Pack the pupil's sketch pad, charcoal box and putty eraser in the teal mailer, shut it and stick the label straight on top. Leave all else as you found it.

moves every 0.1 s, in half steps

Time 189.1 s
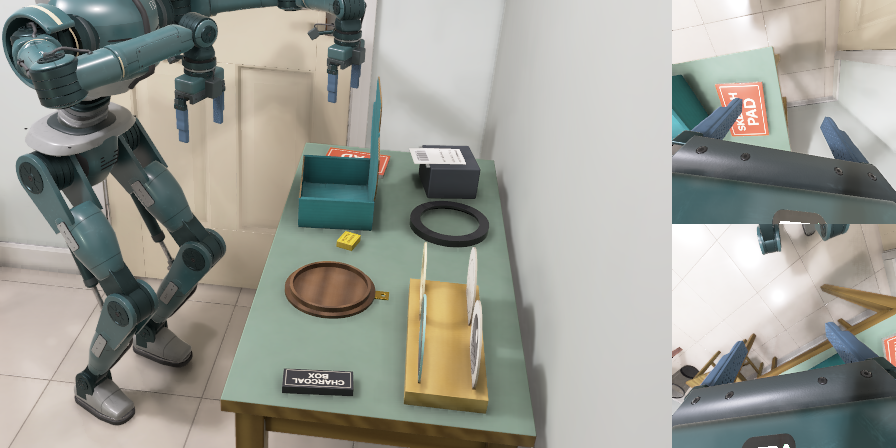C531 R439678634500600499547501588110e384633585 L515683713500600500547500588110e478638778

hold
B505502502
B516509508
B530517515
B541523521
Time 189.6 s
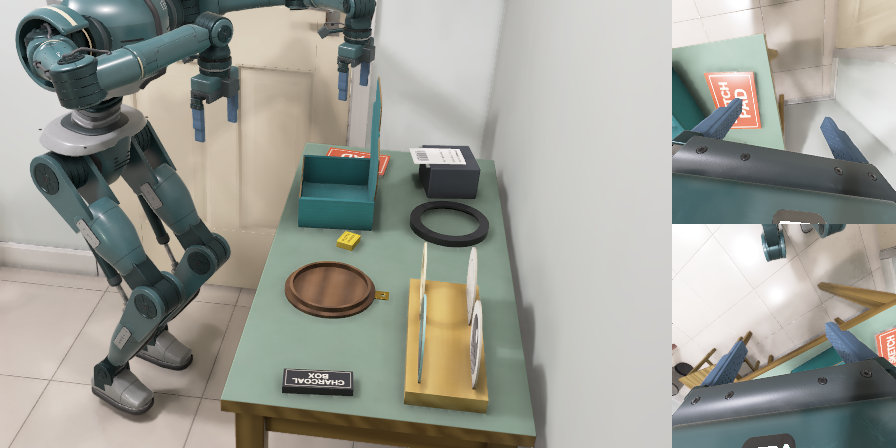C531 R450678637501600499544501590110e394633585 L524683717500600500545500589110e483638780

B545525522
B540522520
B528515514
B512506507
hold
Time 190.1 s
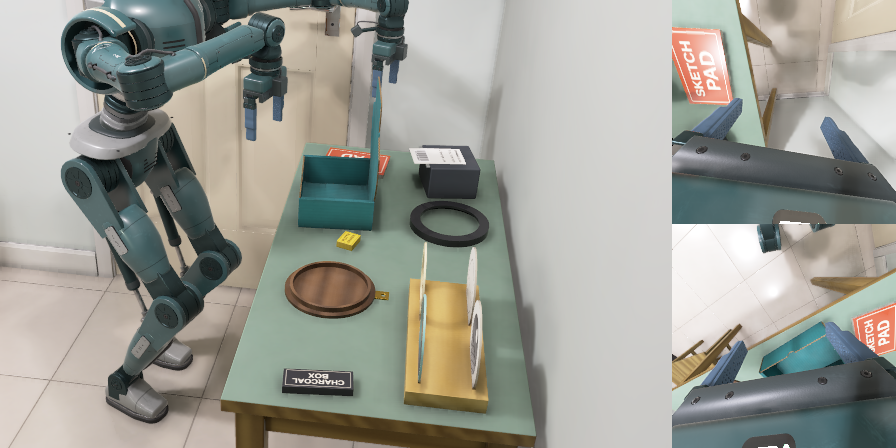C531 R471678642500600499539501592110e421633588 L541684726499600500540500592110e499638788

hold
hold
hold
hold
hold
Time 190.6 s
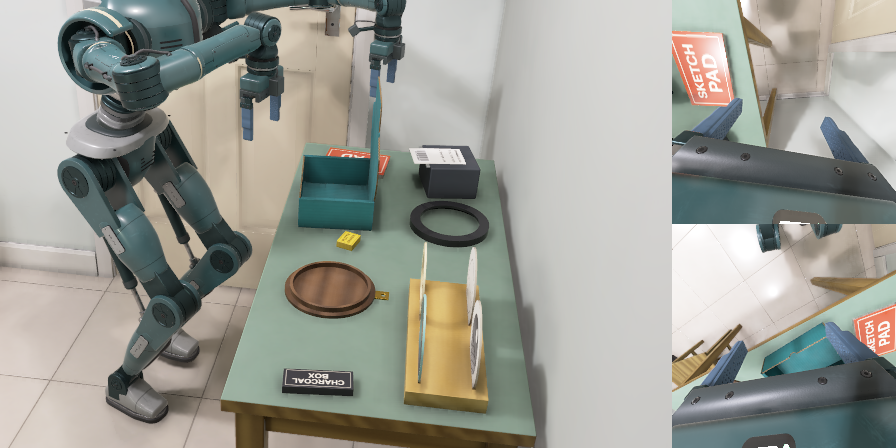C531 R470678641500600499540501592110e420633587 L540683726500600500540500592110e498638787

R504504507500506500460 L502502493500506500460
R510508515500512500460 L505506485500512500460
R518514530497522500460 L511510470497522500460
R524518540497532500460 L513514460496532498460
R528522547497538500460 L515516453496538498460
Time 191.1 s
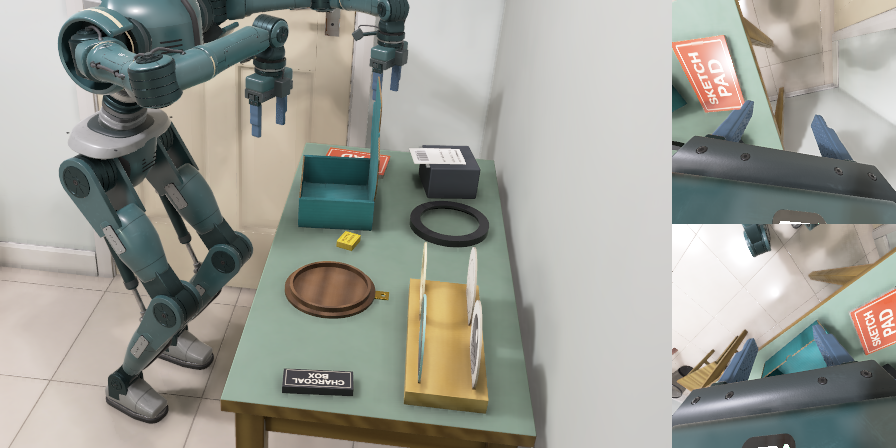C531 R474681648500600498556502583073e426633591 L542685719500600499557501583077e500639783

R529524549497540500460 L516518452497540500460
R528524550496540498460 L516518449494540500460
R529524549496540498466 L516518449494540500462
R529522549496540498500 L515518450496540498500
R526524549497540500500 L515518450496540498500
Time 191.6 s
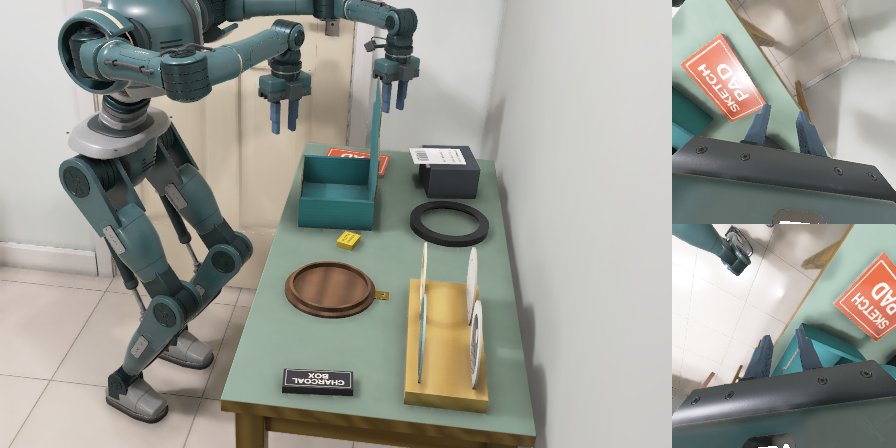C531 R482687661500600494582504557028e438634602 L546690706499600495582504557032e503641771

R525524550496540498500 L515518450495540497500
R526524549496540498500 L513518451495538497500
R526524549496540498500 L512520450495540497500e500506455
R525524550496540498500 L512520450495540497500e501500452
R525526550495540497500 L510518451495540497500e501502452
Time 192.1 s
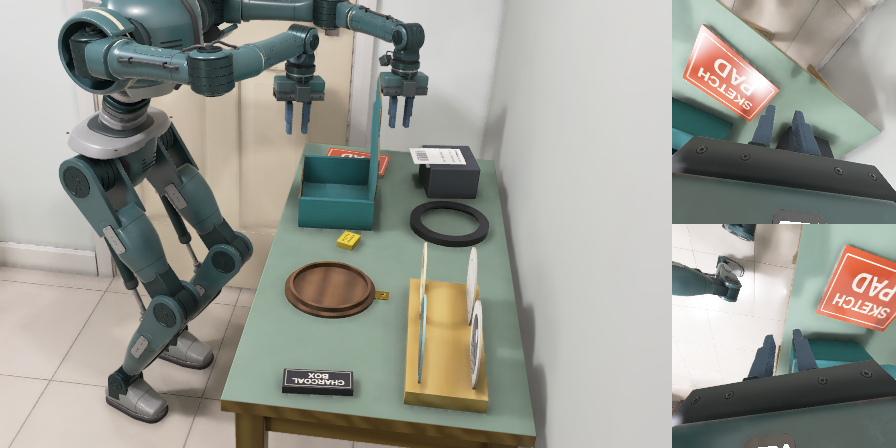C531 R489694674498599490597504524026e448636615 L549695693498600491597504524026e504643758

R525526550495540497500 L509518452495540497500e499508448
R524526548497540497500 L510522454495540497500
R522528547497538497500 L510524454496538495500
R521530543496538495500 L507524457496538495500
R519528540496536495500 L506524461496536495500
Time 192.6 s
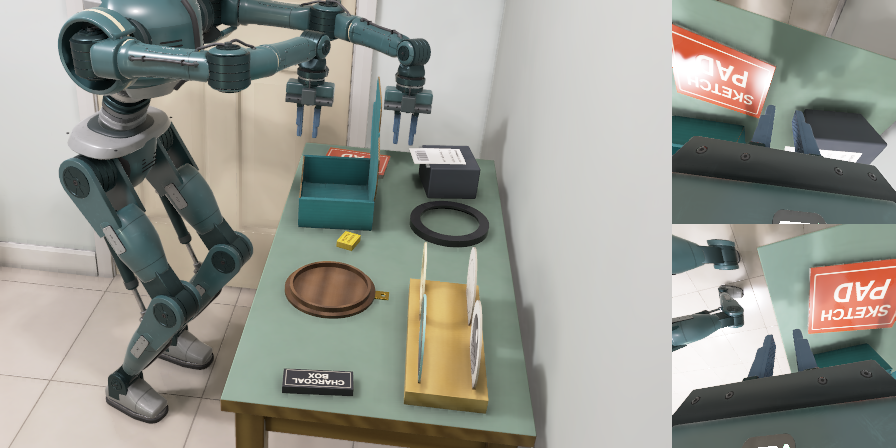C531 R495701686497599487599501489026e455639630 L551701681497599487599502489026e502646745

R513522531497526497500 L505520472497526497500
R509516519499516498500 L503512482497516497500
R505508509500508500500
L500502497
L500500500500500500500
hold
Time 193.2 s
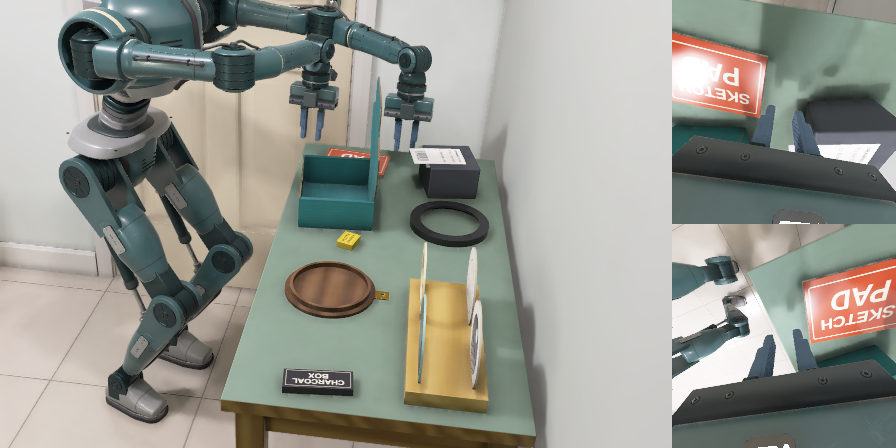C531 R496704689497599487598500478026e456641636 L552703677497599486598500478026e501648739

R500500500 L500502500
R502510499 L500512500
R504524499 L497526500
R507540499 L496542498
R507546499 L494548500
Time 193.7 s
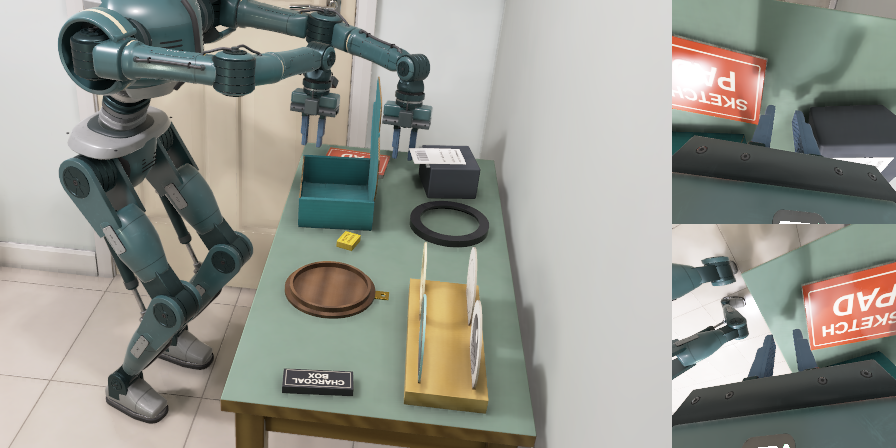C531 R497710689497599487598500478026e456643636 L551710677497599486598500478026e501650740

R509542498 L491544502
R511532498 L490532504
R513518497 L487520503
R514508495 L486508505
R513502497 L487502503
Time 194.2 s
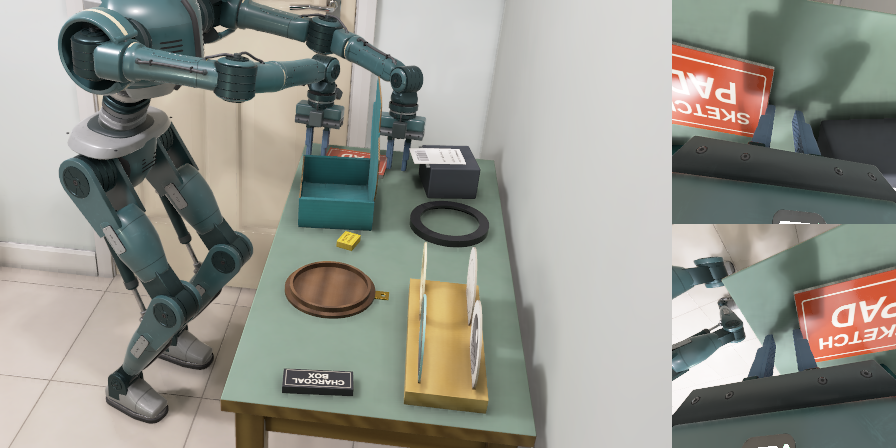C531 R500715688496599487598501478025e457647638 L548716678498599486598499478025e501654743

R510500499 L491500502
hold
L492502499
hold
hold
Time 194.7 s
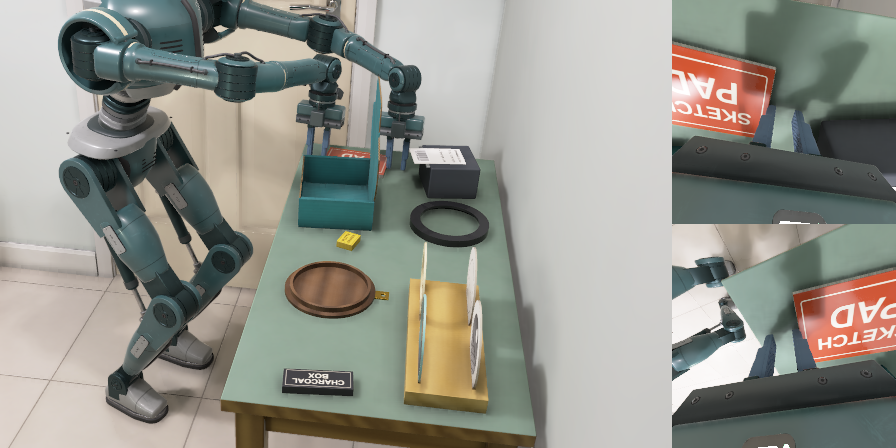C531 R501715688496599487598501479025e457648639 L548716678499599486598498479025e502654745

R507494496 L492494499
R506486498 L492486499
R503470497499498496500 L489472502501498504500
R495456497499494496500 L481460509501494504500e507476520
R480444496500486497500 L470446523500488503500e511466552
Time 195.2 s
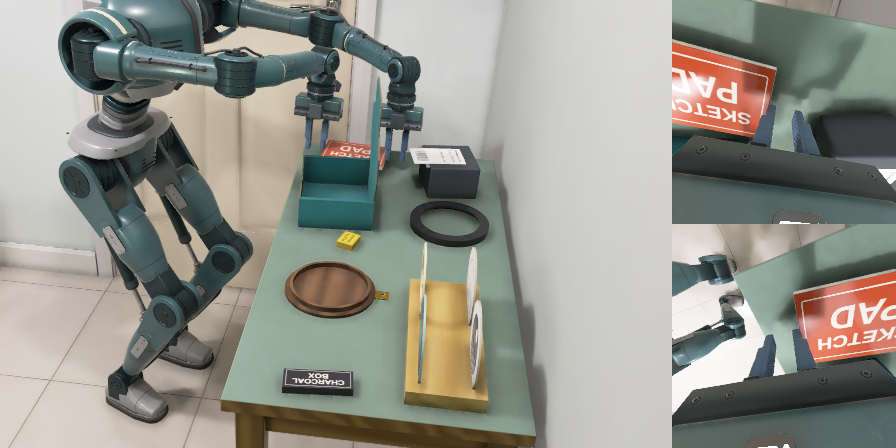C531 R499709689496599486598501482025e457645637 L547709680499599486598499482025e502652747

R468436496500480497500 L456438538500480503500e511468573
R455432500499474496500 L443434547500474503500
R448432501499472496500 L436434551501472504500
R448432501500470497500 L430438553500472506500
R449434502500470497500 L428438555500470506500
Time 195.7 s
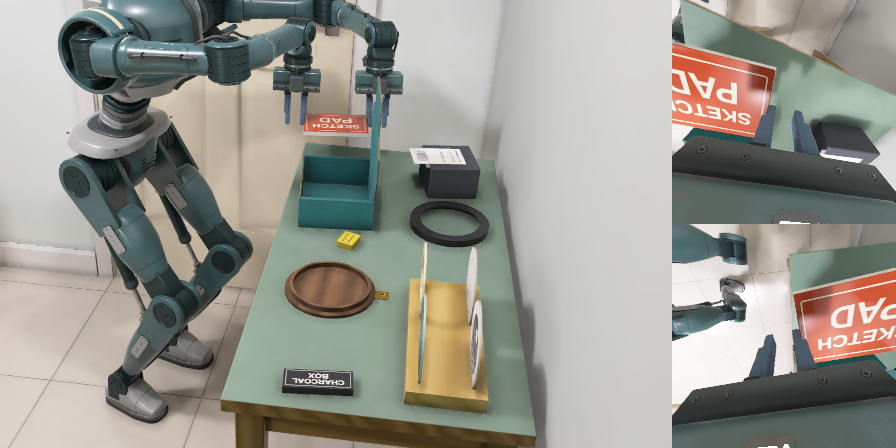C531 R485693689500599486600501506024e454635630 L534693693503599486600498506024e503644768

R447436503500470497500 L425440554501470504500
R449436505500470497500 L426440552501472504500
R453440504500472497500 L426444549500474506500e482470561
R460448506500474497500 L430450545500476506500
R470460505500480497500 L444464533500482506500
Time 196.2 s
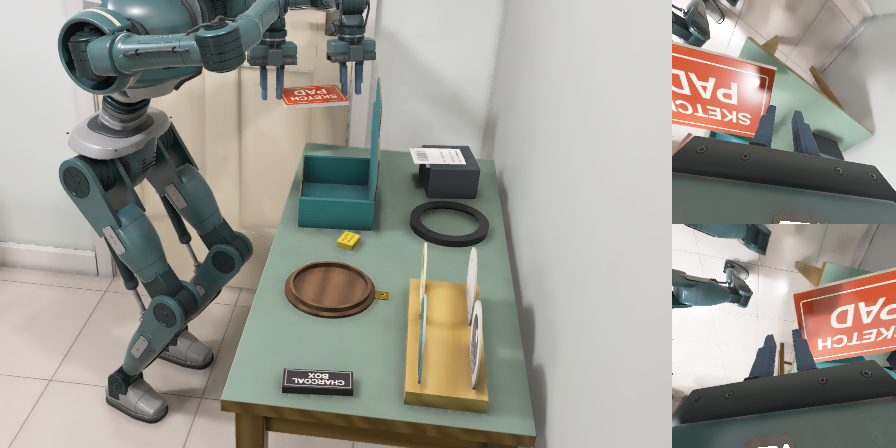C531 R471679691503599486595502530024e451627626 L518678706506599487595498531024e499638785

R483474504500488497500 L460476519500490506500
R496486501500494497500 L477490507501496504500
hold
R507496502502500496500
L490500495498502504500
hold
L490498495
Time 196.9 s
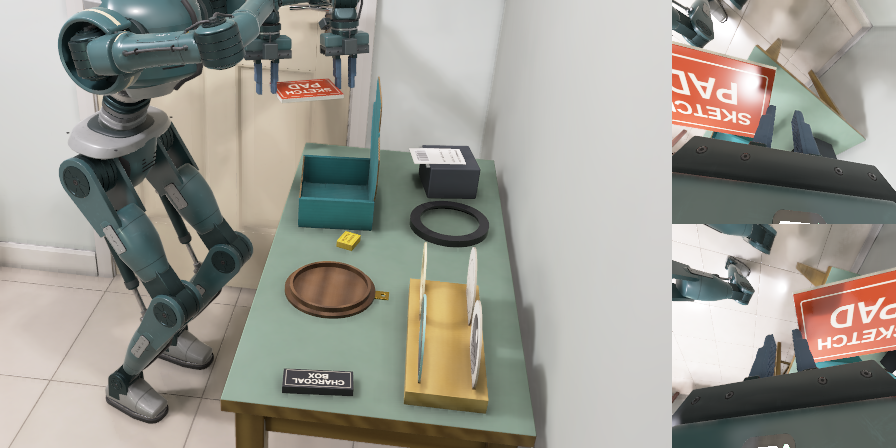C531 R469676691503599486594502534024e451625626 L515677708506599487594499535024e498637788

hold
B500498501
B501494502
B503490503
B504486504
B505482505
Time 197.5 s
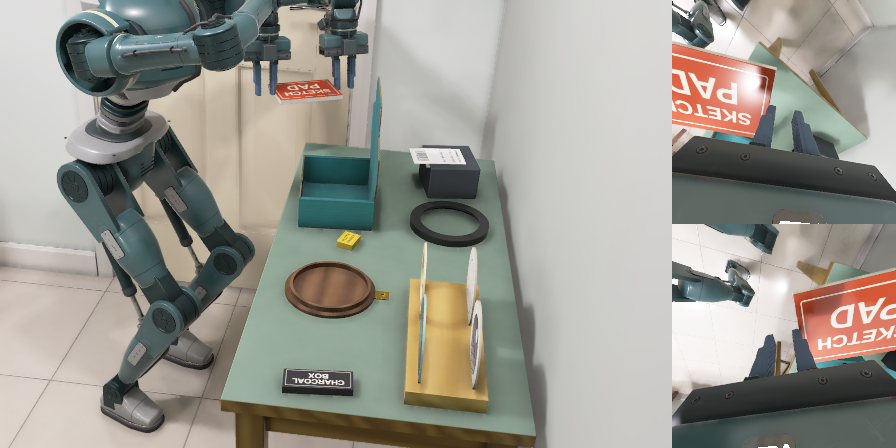C531 R469676688503599486594502535024e451625622 L514677705506599487594499535024e496637785

B506479506
B507475507
B508472508
B509469509
B509467510
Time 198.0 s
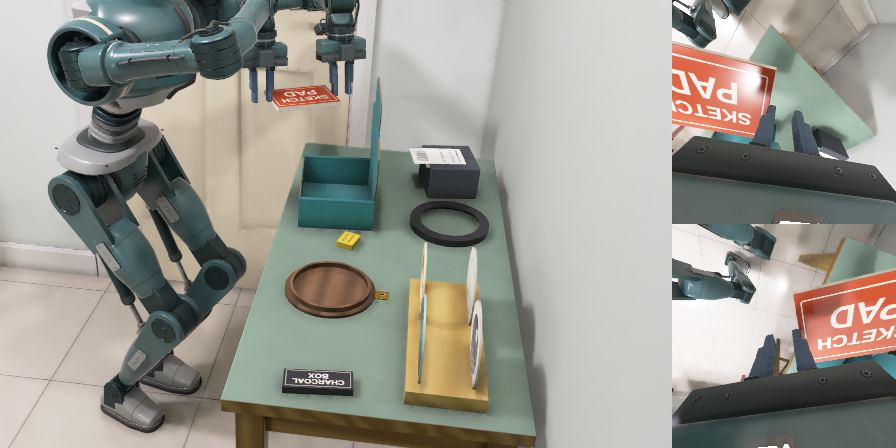C531 R468676676504599486593502537024e452625610 L513676695507599487593499538024e493637774

B510465511
B511463511
B511461511
B511460511
B511460512
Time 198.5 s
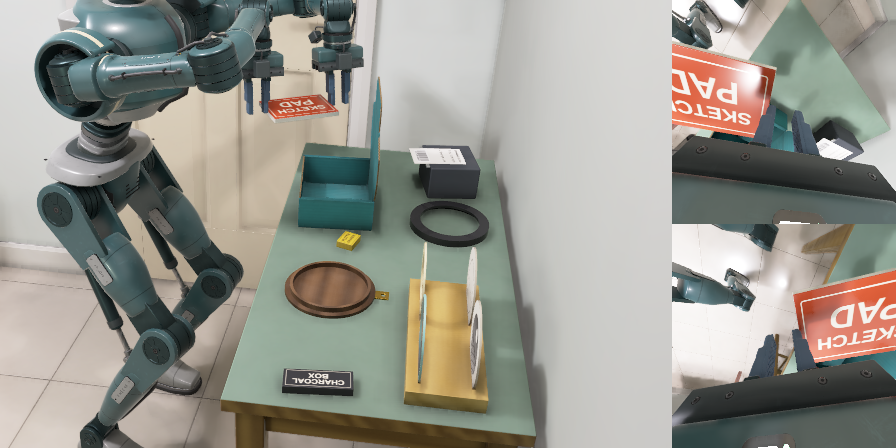C531 R466676659504599486591502541024e453625592 L511677679507599488591499541024e488637758

B512461512
B512461512
B511461511
R507498502 B510462511
B510464511
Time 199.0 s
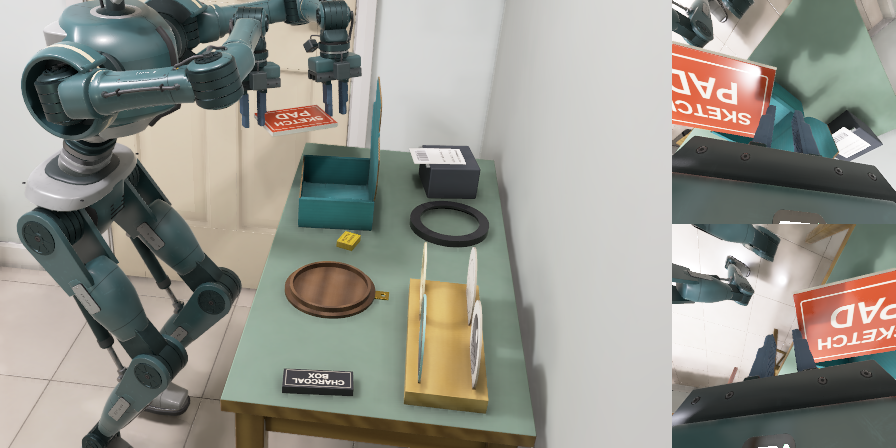C531 R466676641505599487589502545024e455625574 L509676663508599488589499545024e483637741

B510466510
B509469509
B508472508
B507475508
B506478507
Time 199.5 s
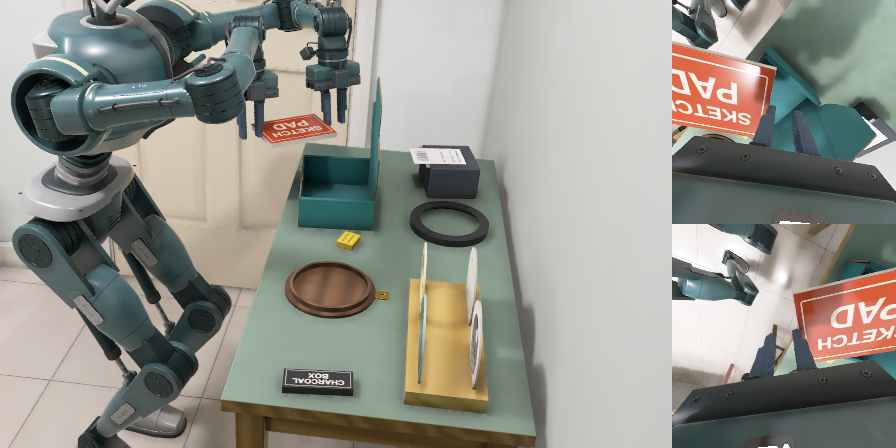C531 R466676627505599487588502548024e458625560 L509676651508599488588499548024e480637727

B505481506
B504485504
B503489503
B502493502
hold
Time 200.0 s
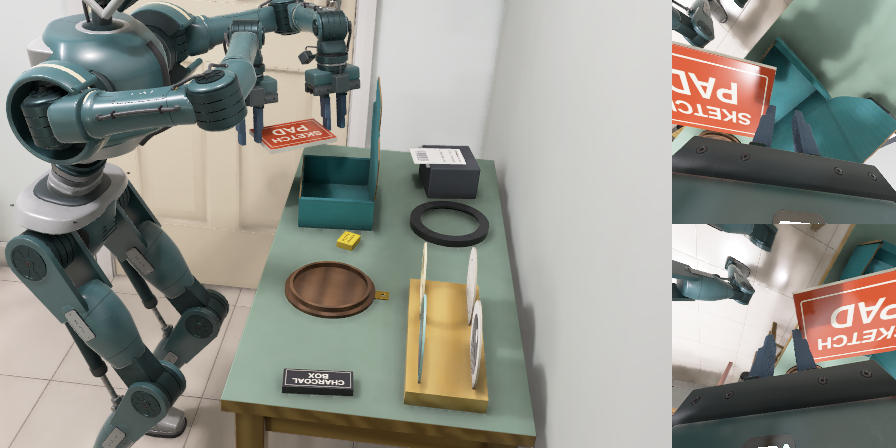C531 R467677621505599487587502549024e459625553 L509677645508599488587499550024e479637721

hold
hold
hold
hold
R516502500502494496500 L493500498500496503500
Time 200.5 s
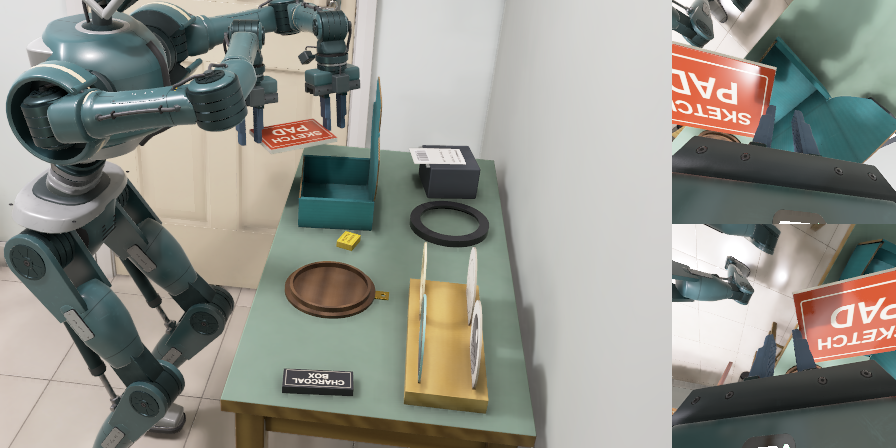C531 R467677621505599487587502549024e459625553 L509677645508599488587499550024e479637721

R524506495502488496500 L496502501498488504500
R539512487503478497500 L498508507498478504500
R552518481503468497500 L502514511498470504500
R562520480505462496500 L503518513497464503500
R567518479505460496500 L503520513497462503500
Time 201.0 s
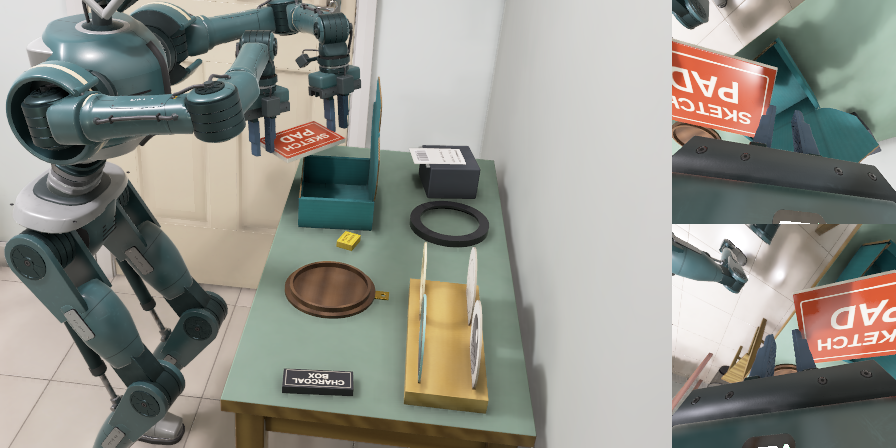C531 R475681616507599488574503567024e459629549 L511679649511599491574498568024e477637723

R569516482505460496500 L501522510497462503500
R571516484505460496500 L501522507497462503500
R570518486506458495500 L500522506495462504500
R570518489506458495500 L498520501495462504500
R571518494505458496500 L497520500497462503500
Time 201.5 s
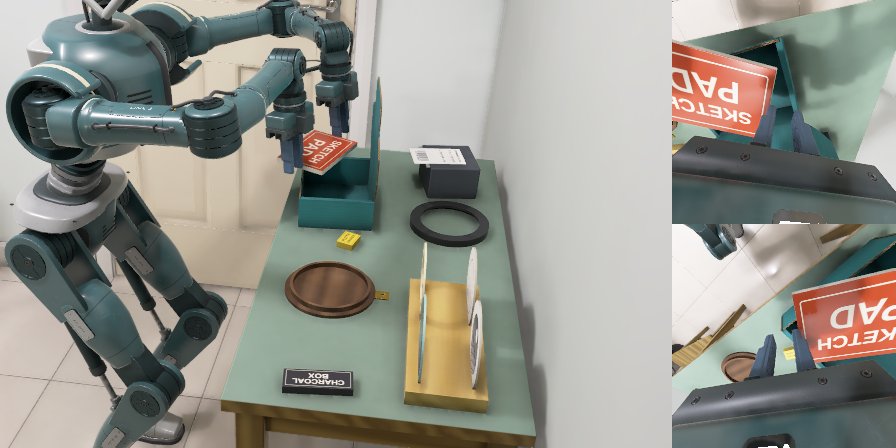C531 R491686609510599492546503589024e458634544 L513684654513599495545498589024e476640725

R571518496505458496500 L497520497497460503500
R572518501507458496500 L497522497496460501500e500498500
R572518504507458496500 L499522493496462501500e502498499
R565516507505460496500 L501518492496466501500e503504497
R557514511505466496500 L502516490496470501500
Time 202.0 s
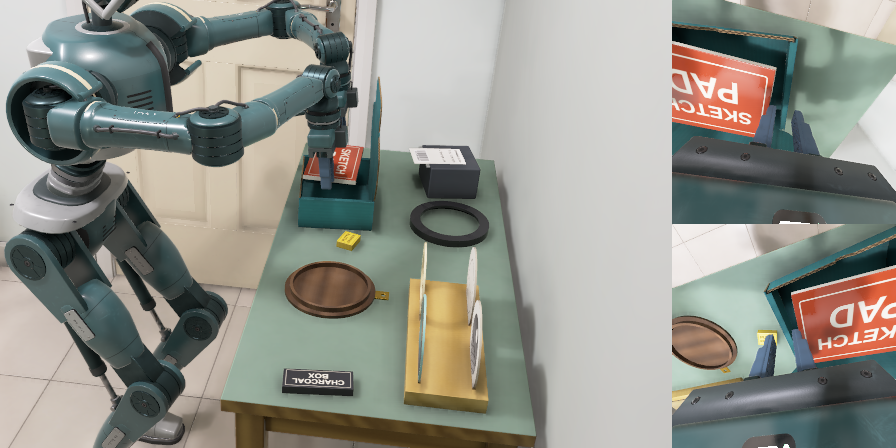C531 R509691606512599496512502599024e460638547 L514690656514599501511498599024e476640725

R540508516506476498500 L502510490496480501500
R523504514506486498500 L501506489496488501500
R507500515
hold
hold
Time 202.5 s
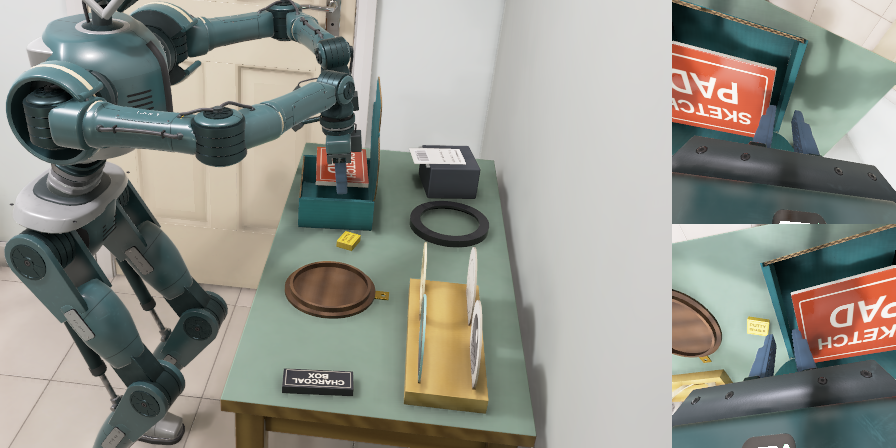C531 R515693606513599498502502600024e461640549 L514692656514599502499498600024e477641724

hold
R499500514 L501504489
R499506511 L501512489
R498516510 L501526489
R497526508 L501536492496504501500
R498544510 L501550492
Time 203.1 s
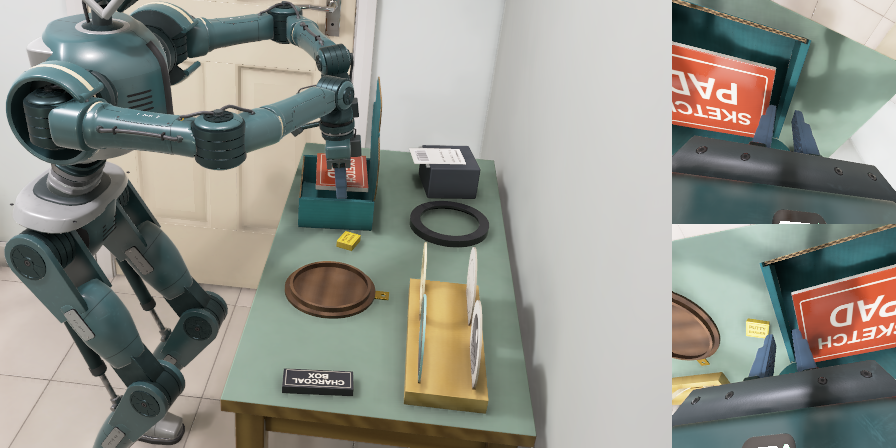C531 R515696606513599498501502600025e460641549 L514697656514599502500498600025e477643725

R498558510 L501560492
R498562510 L501564492
R498558510 L501558492
R499544511 L501546492
R498532510 L501532492
